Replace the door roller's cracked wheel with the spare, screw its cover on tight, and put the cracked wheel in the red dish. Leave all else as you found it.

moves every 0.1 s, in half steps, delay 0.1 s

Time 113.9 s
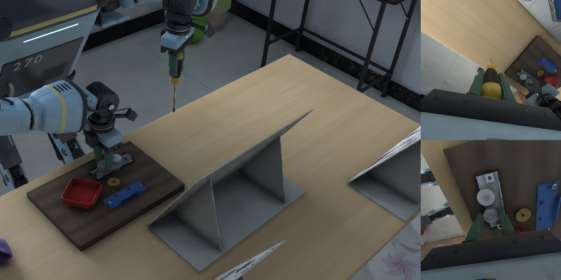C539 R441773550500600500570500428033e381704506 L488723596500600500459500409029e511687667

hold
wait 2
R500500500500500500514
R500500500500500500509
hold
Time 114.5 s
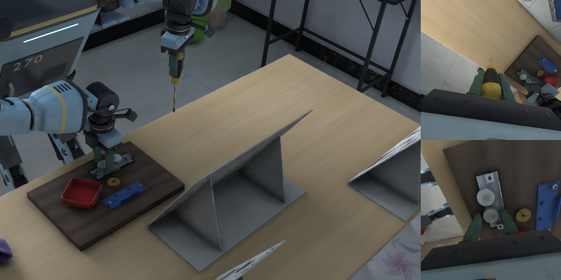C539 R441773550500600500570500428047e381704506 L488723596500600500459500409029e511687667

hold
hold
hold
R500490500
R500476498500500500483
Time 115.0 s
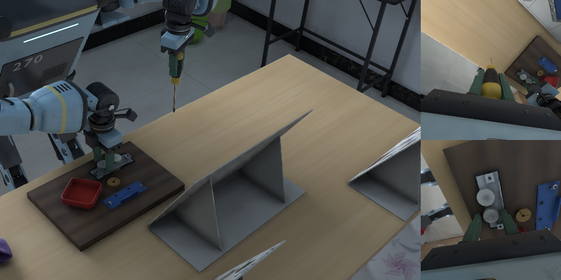C539 R441773550500600500570500428042e381704506 L488723596500600500459500409029e511687667

R507460490
R518452477
R536466453e504480502
R552490430e508492505
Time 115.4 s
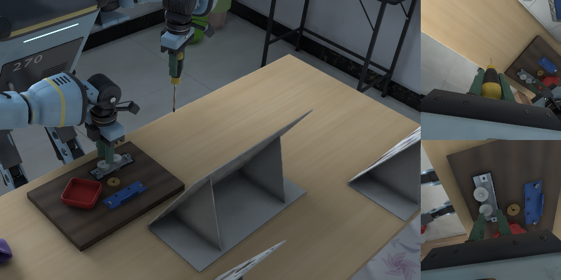C539 R444764546500600500570500428025e380700505 L488723596500600500459500409029e511687667

R558500420e515502509
R558502420e519506512
R552502428500500500500e521506514
R543504439e527506516
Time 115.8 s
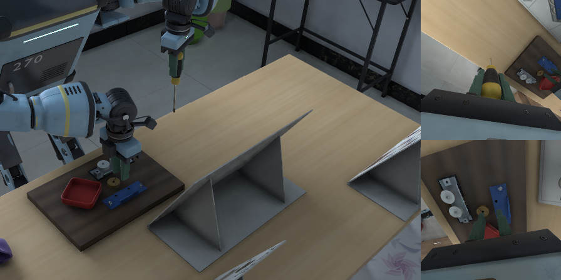C539 R457764529500600500570500428025e383699507 L488724596500600500459500409029e511687667

R529506462
R515512481
R507508492
hold
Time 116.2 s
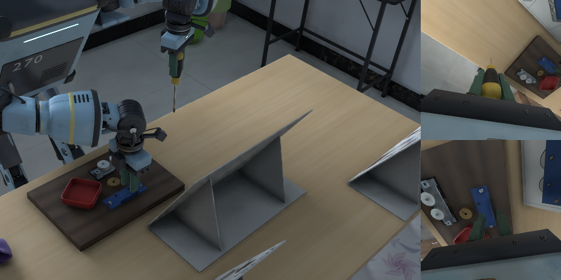C539 R463765522500600500570500428025e387701510 L488723596500600500459500409029e511687667

hold
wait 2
R500508500
R500518500
R500528500
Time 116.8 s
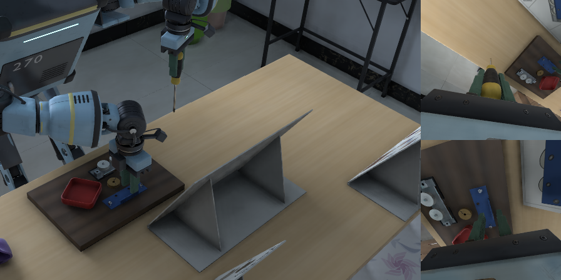C539 R463766522500600500570500428025e387702510 L488723596500600500459500409029e511687667

R500534500
R500530500
R500520500
R500510500
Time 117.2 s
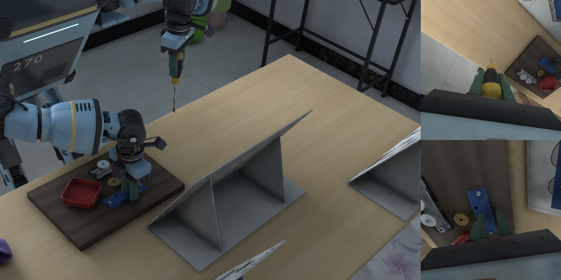C539 R463772522500600500570500428025e388705510 L488723596500600500459500409029e511687667

hold
hold
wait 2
R498500500500500500475
hold
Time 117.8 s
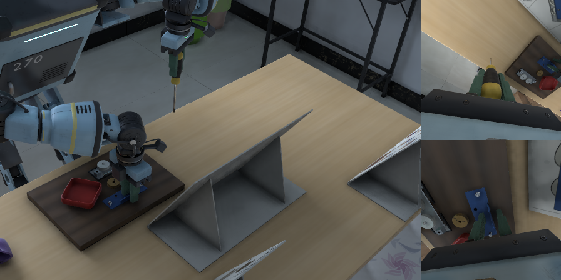C539 R463774522500600500570500428025e388706510 L488723596500600500459500409029e511687667

hold
hold
hold
hold
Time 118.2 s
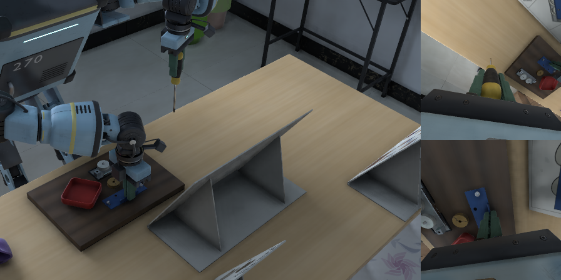C539 R462774522500600500570500428002e388706510 L488723596500600500459500409029e511687667

R500494500
R500486500
R502474500
R500466502
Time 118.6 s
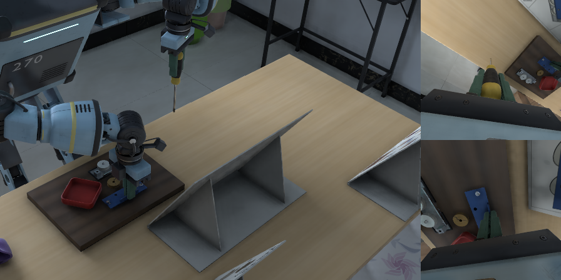C539 R462772522500600500570500428002e388705510 L488723596500600500459500409029e511687667

R495462512
R488466525e494474496
R478480546
R471494564 L500500500
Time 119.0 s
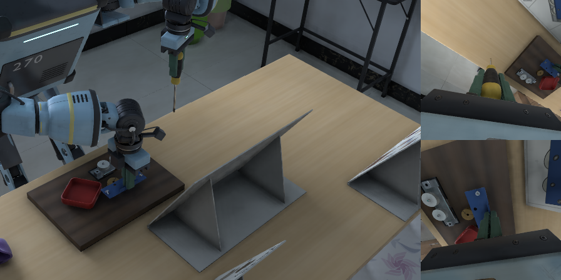C539 R461764526500600499570500428002e386700509 L488723596500600500459500409029e511687667

R468502572
R468502572
R471502568e500494500
R473504560e504494502
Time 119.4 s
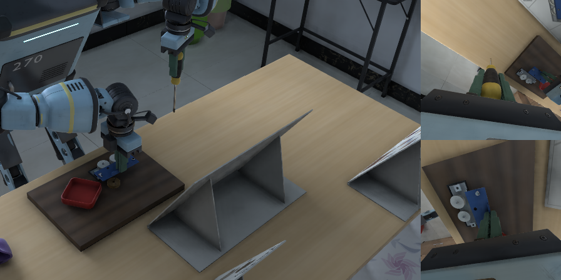C539 R454764540500600499570500428002e385700508 L488723596500600500459500409029e511687667

R483510539
R493516517
hold
R500504500
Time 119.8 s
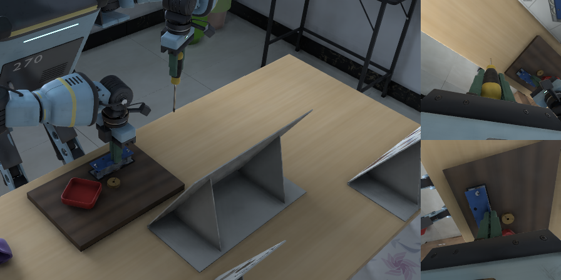C539 R450767549500600500570500428002e386700509 L488723596500600500459500409029e511687667

hold
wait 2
R500502500
R498506500
R498508500
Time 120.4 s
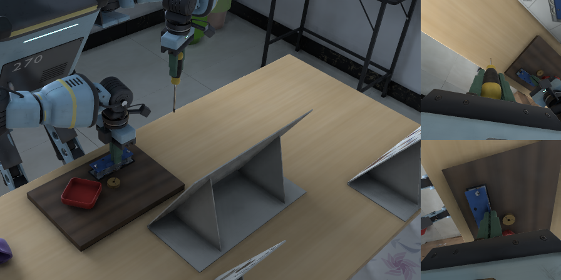C539 R450767549500600500570500428002e386701509 L488723596500600500459500409029e511687667

R500506500
R500506500
R500506500
R500506500
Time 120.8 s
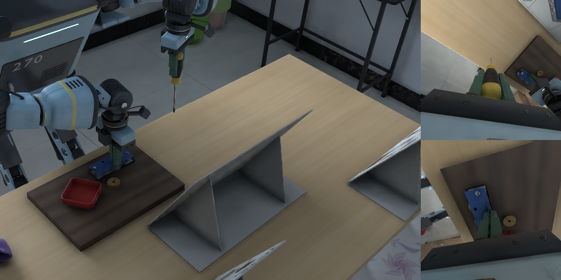C539 R450769549499600500570500428002e386702509 L488723596500600500459500409029e511687667

R500506500
R500504500
hold
hold
hold
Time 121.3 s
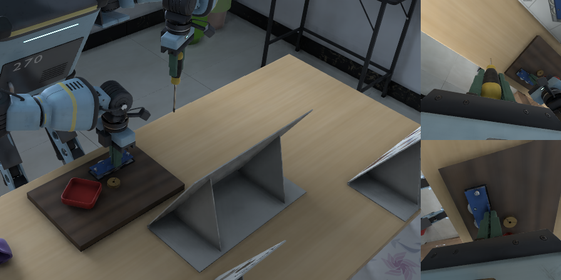C539 R450770549500600500570500428002e386702509 L488723596500600500459500409029e511687667

hold
R500502500500500500516
hold
R500500500
hold
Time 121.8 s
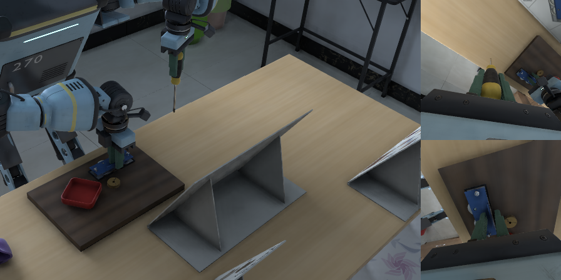C539 R450770549499600500570500428018e386703509 L488723596500600500459500409029e511687667

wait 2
R500490500
R500476500500498500500
R498464498498494498500
R494462496494486496500
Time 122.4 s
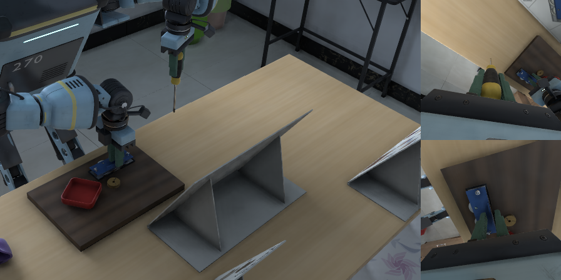C539 R450767549500600500571500429018e385700508 L488723596500600500459500409029e511687667

R488474495487464489500e485474491
R487488493479440484500e479474488
R485496493475430484500e475480486
R483498493471430486500e477480488
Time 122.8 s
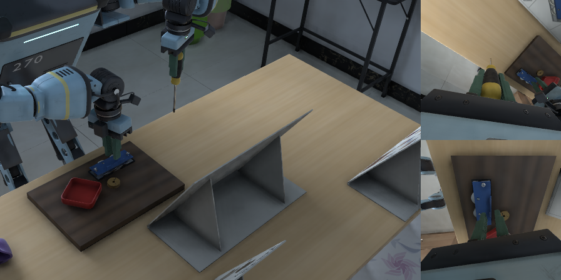C539 R447762547511599490589485457018e381695506 L488723596500600500459500409029e511687667

R481500490467432489500e477480488
R483496491465432491500e484478495
R483498493462434493500e486478495 Le500504496
R483500493458436495500e490476497
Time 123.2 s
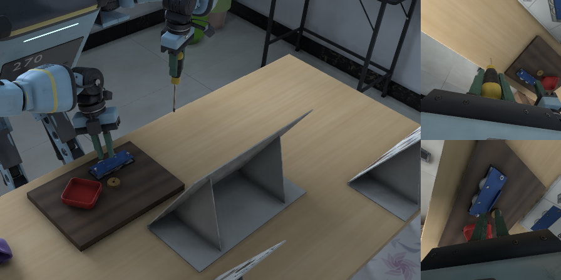C539 R444762545527594477596474506018e378691505 L488723596500600500459500409029e511687667

R483498491454438498500 Le500494504
R481500492454442500500
R483498493452444502500
R484504495454450504500
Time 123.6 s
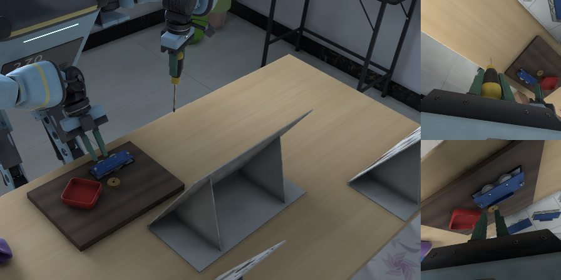C539 R440761544543582464580483558018e377685505 L488723596500600500459500409029e511686667

R490510495470470502500
R496516498
R498512500
hold
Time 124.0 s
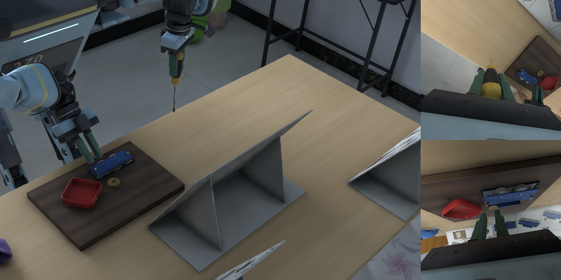C539 R437764543552574458563500578018e379685507 L488723596500600500459500409029e511687667

hold
R500500500
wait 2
R500508498
R500514496500498500500
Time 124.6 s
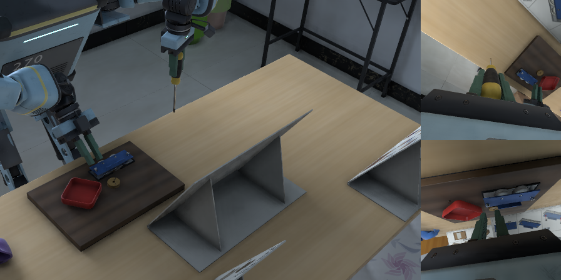C539 R437764543552574457563500577018e379685507 L488723596500600500459500409029e511687667

R502518496500496500500
R502518496
R500516496500498500500
R500512498
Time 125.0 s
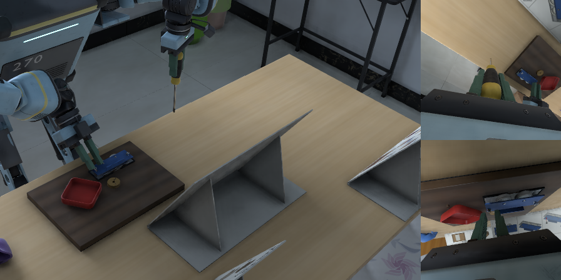C539 R438769542553574459562500579018e379688506 L488723596500600500459500409029e511687667

R500508500
R500506500
R500504500
hold
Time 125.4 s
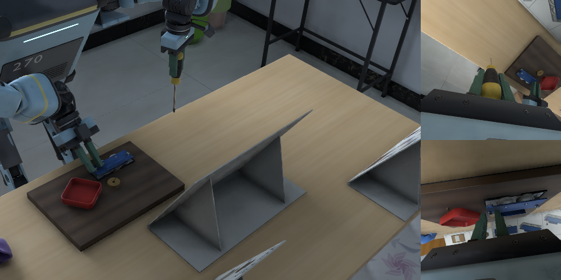C539 R438770541553574459562500579018e380689506 L488723596500600500459500409029e511687667

hold
hold
hold
R500502500500500502494
hold
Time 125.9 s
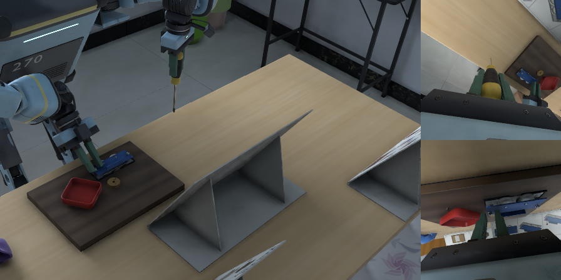C539 R438770542553574459562500579018e380689506 L488723596500600500459500409029e511687667

R500504500500500500496
hold
R498502498500500500497
hold
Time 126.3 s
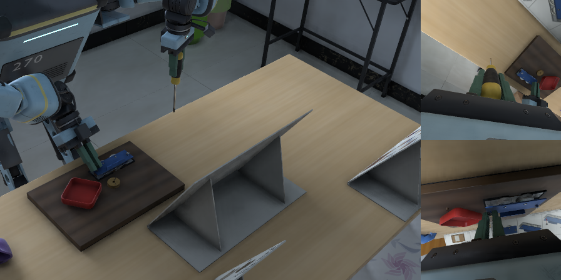C539 R438770542553574459562500579009e380689506 L488723596500600500459500409029e511687667

hold
hold
R500504500
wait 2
R498500500
R498496502
R498492502
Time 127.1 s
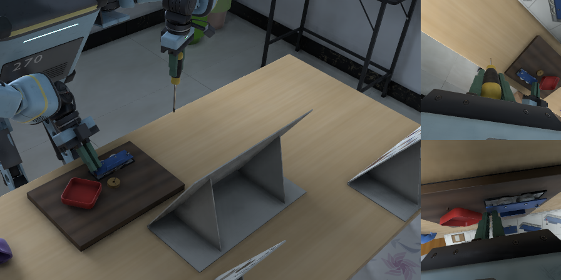C539 R437770542553574458562500579008e380689506 L488723596500600500459500409029e511687667

R498490502502500502500
R500492500508502507500
R502496498513504511500
R502498496517508515500
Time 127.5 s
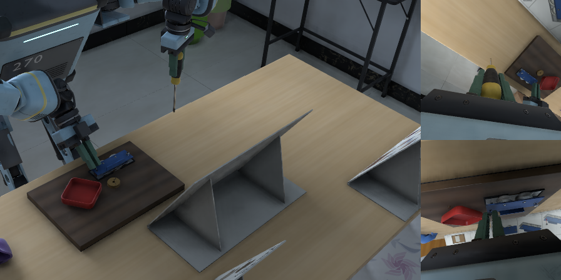C539 R437768542550577461563499578008e378686505 L488723596500600500459500409029e511687667

R502498498521510518500
R502500498525510520500
R502500498525510520500
R502500498522510522500
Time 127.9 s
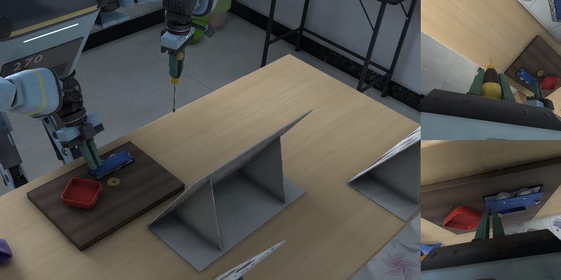C539 R438768541536589472568496573008e375684504 L488723596500600500459500409029e511687667

R502500496522510522500
R502500498522510522500
R500500498520512524500
R502500498520512524500e508502503
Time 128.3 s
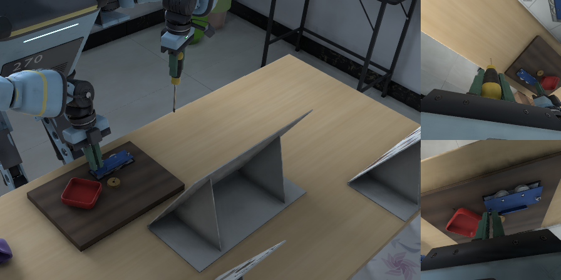C539 R438768541521596484574496567008e374683504 L488723596500600500459500409029e511687667

R502502498520510522500
R502500500517510519500
R500500500513508515500
R500500500507504509500
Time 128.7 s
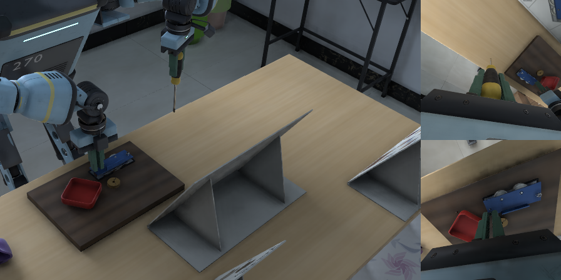C539 R439767541502600498580500560008e376686505 L488724596500600500459500409029e511686667

hold
hold
hold
hold
R498504500
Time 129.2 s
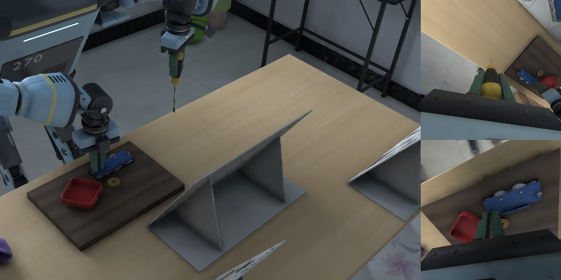C539 R439767541500600500581500559008e377686505 L488723596500600500459500409029e511686667

R498506500
R498506500
R500506502
R500506502
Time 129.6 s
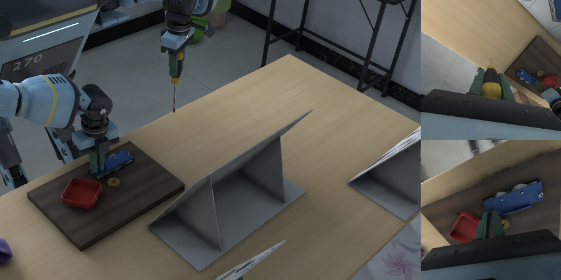C539 R439769541500600500581500559008e377687505 L488723596500600500459500409029e511686667

R500504500
R500504500
R500504500
R500504500
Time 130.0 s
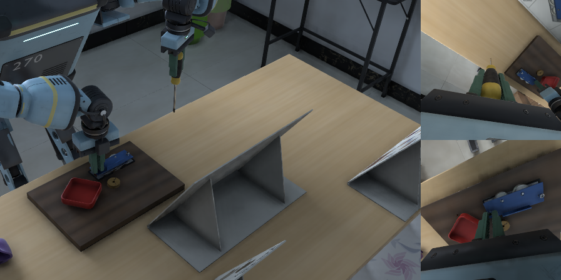C539 R439770541500600500581500559008e377687505 L488723596500600500459500409029e511686667

R500504500
hold
hold
hold
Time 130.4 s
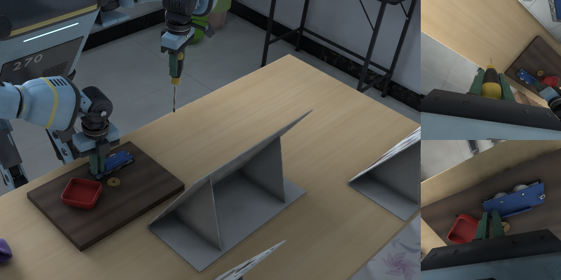C539 R439770541500600500581500559008e377688505 L488723596500600500459500409029e511686667

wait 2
R498500498500500500509
hold
R500500500
hold
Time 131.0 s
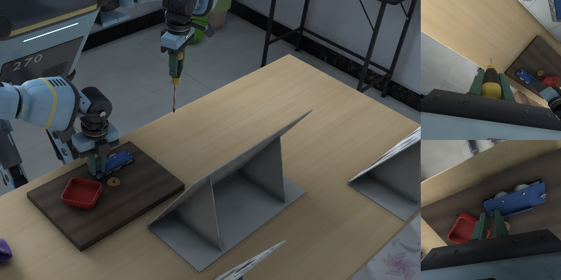C539 R438770541500600500581500559017e377688505 L488723596500600500459500409029e511686667

hold
hold
hold
R500490500
R500476500500500500540
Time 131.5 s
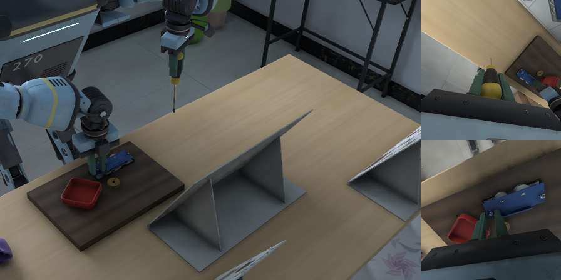C539 R439770541500600500581500559017e377688505 L488723596500600500459500409029e511686667

R498458498500500500540e490470501
R492448493502506498540
R481454485515538487533
R472464474532570478500 L498498498
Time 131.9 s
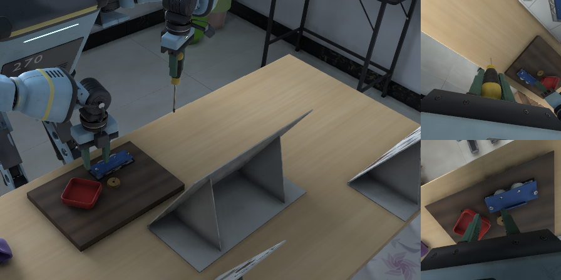C539 R438762540500600501582499558051e374683504 L488724596500600500459500409029e511687667

R462470467542582477500e371516460 L491500489
R461472465548584482500e362522469 L482502479
R460472467555582488500e369532482 L467504459500502500500
R460472467559578492500e374538492 L450508442
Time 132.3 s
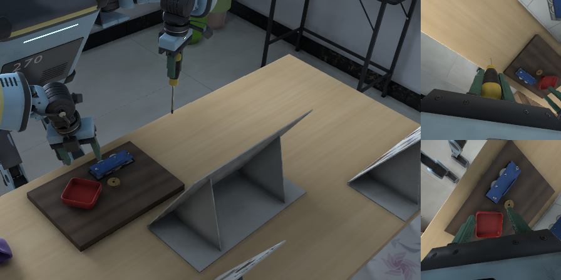C539 R430754533526593526596476490070e340688495 L485724593500600500459500409029e511686661

R461472465562572497500e384536501 L437510427
R462474467562564499500 L432510421
R472478476548546502500 L430510418
R483484485530528502500 L432508421
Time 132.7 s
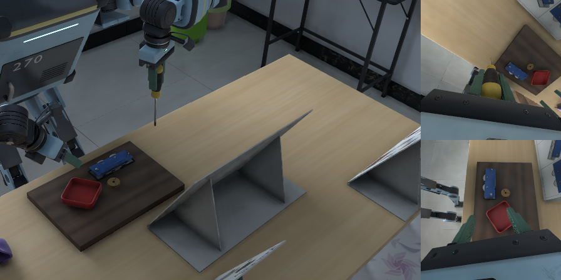C539 R421748526547575546576492435070e319695497 L471726576500600500459500409029e506684640

R494494494516514501500 L439512427
L447514438
R500500500 L467518463
L487522487
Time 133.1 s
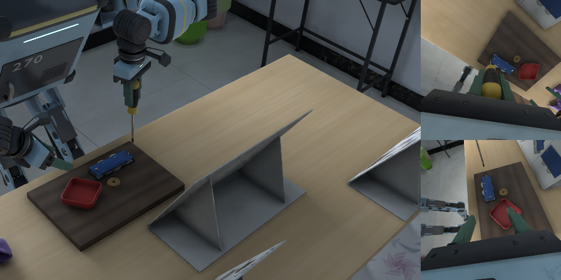C539 R420746524551570549569500428070e316696498 L459729561501600500459501409029e500685624

L500514498
L500504500500502500500
L500500500
hold
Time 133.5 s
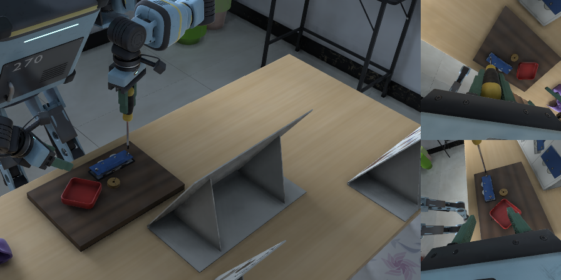C539 R420746524551571549569500428070e316696498 L458731560501600500458500409029e500686624

hold
hold
hold
L498510500
L498520500
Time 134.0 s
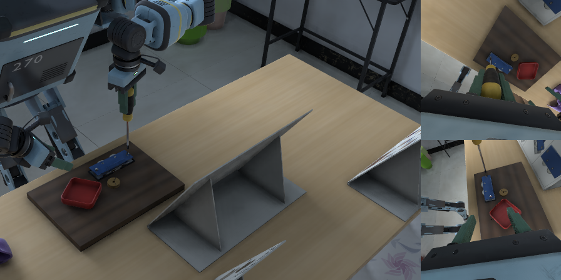C539 R420746524551571549569500428070e316696498 L458731560501600500458500409029e500686624

L500524500500500502500
L500518500500508502500
L500510500500544500500e502502502
L498506500500584498500
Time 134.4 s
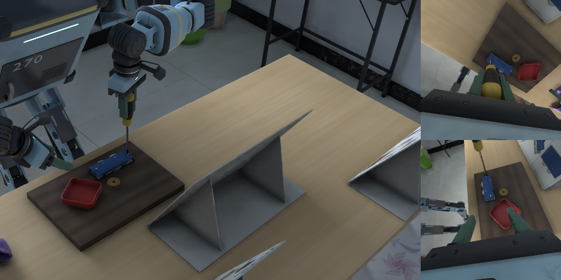C539 R420746524551571549570500428070e316696498 L458736560500600500456500410029e500688624

L500504500500602500500
L500504500500606500500
L500504500500604500500
L500504500500606500500
